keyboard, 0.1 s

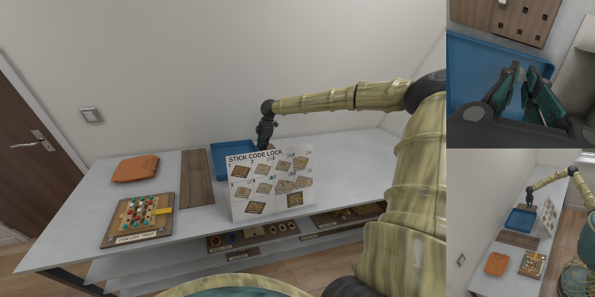R 227 508 708, 0 100 1, 19 1 -98, 14. Base. Camera 1501, 0 60 80, 100 0 0

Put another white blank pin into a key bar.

> a20 r5 s12 x14
